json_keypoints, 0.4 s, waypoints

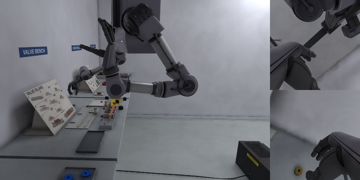R 368 -640 114, 0 0 -100, 84 -54 0, 35, tips 15 22 124, 23 72 125, 5 72 125, -11 40 66, -27 38 60. L 246 277 574, 76 -17 62, 61 -13 -78, 96, tips 15 12 123, 26 -105 124, 5 -106 125, -16 -106 122, -40 -102 103. Base. Camera 289 1040 545, -26 -93 -24, -96 27 1
{"right": {"points": [368.1, -640.0, 233.7, 345.3, -625.0, 113.7, 391.4, -654.3, 113.7], "thumb": [15.3, 22.2, 124.3], "index": [22.7, 71.7, 125.0], "middle": [5.0, 71.8, 125.1], "ring": [-11.3, 40.3, 65.7], "little": [-27.1, 37.9, 59.7]}, "left": {"points": [154.2, 298.0, 498.7, 281.0, 269.4, 528.2, 210.3, 284.9, 618.9], "thumb": [15.0, 12.0, 123.1], "index": [25.9, -105.5, 124.4], "middle": [5.0, -106.2, 125.3], "ring": [-16.1, -106.3, 121.7], "little": [-39.7, -102.1, 103.2]}, "base": [0.0, 0.0, 0.000]}

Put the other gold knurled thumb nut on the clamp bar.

{"right": {"points": [366.0, -639.7, 232.9, 343.1, -624.8, 112.9, 389.0, -654.0, 112.9], "thumb": [15.5, 21.5, 124.2], "index": [22.6, 71.9, 125.0], "middle": [5.0, 71.7, 125.2], "ring": [-11.7, 40.3, 65.8], "little": [-27.4, 38.0, 59.9]}, "left": {"points": [152.6, 298.2, 498.5, 279.4, 269.6, 527.8, 208.9, 285.1, 618.6], "thumb": [15.0, 11.9, 123.1], "index": [25.9, -105.4, 124.4]}, "base": [9.8, -3.0, 0.000]}
